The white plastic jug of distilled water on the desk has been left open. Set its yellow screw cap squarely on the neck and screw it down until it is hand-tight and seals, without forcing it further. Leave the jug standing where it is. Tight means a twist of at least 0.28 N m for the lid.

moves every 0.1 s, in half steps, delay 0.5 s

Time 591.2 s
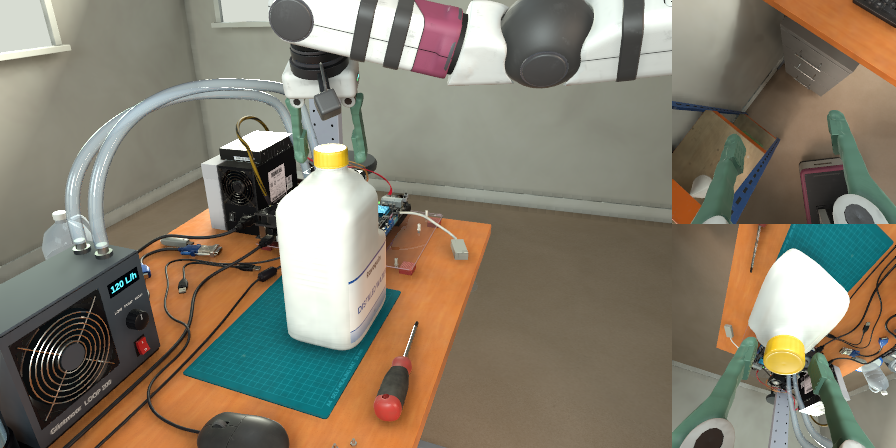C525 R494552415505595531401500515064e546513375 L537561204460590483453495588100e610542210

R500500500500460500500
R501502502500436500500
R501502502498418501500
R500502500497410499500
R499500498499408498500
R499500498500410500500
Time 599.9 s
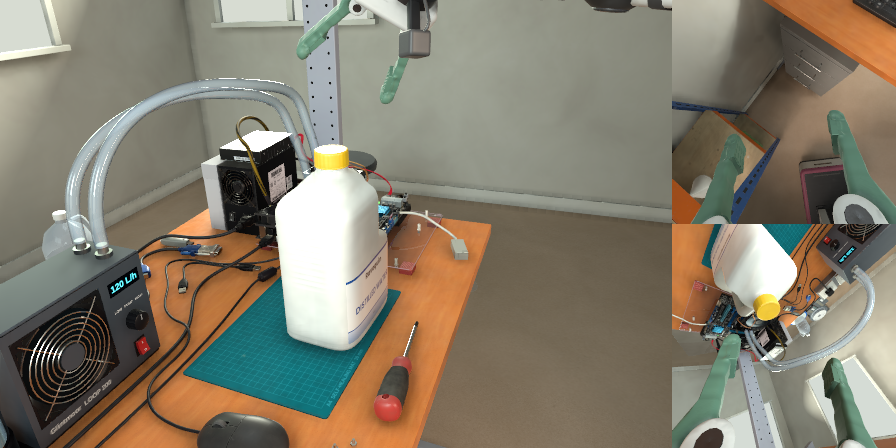C525 R499524409449573546415449488100e580499413 L537561204460590483453495588100e610542210

hold
hold
hold
hold
hold
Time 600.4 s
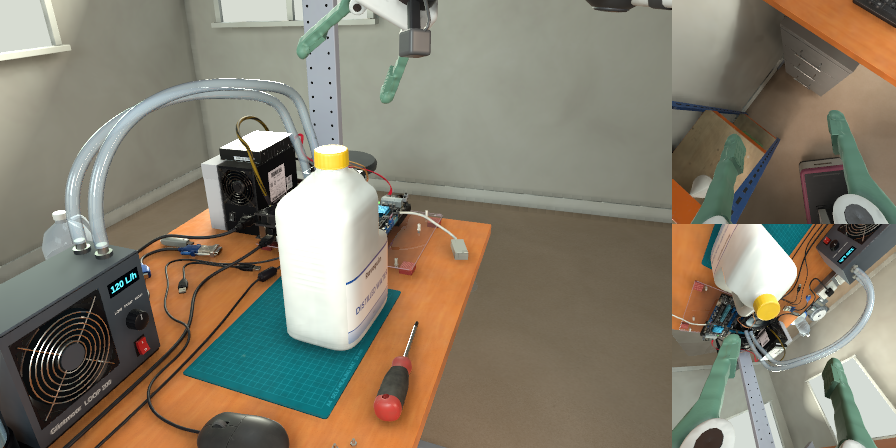C525 R499524409449573546415449488100e580499413 L537561204460590483453495588100e610542210

hold
hold
hold
hold
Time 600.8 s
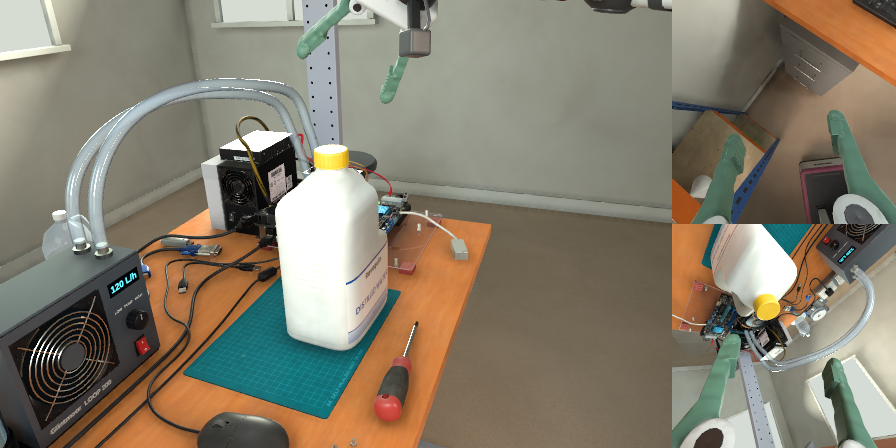C525 R499524409449573546415449488100e580500413 L537561204460590483453495588100e610542210

hold
hold
hold
hold
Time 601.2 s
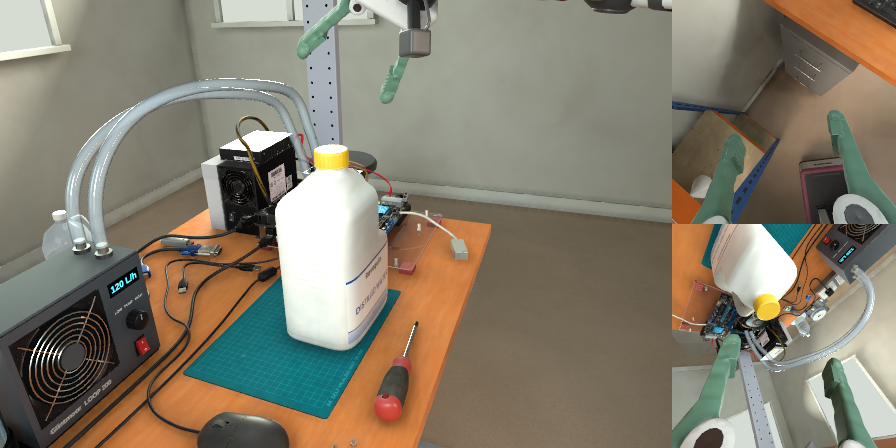C525 R499524409449573546415449488100e580500413 L537561204460590483453495588100e610542210

done
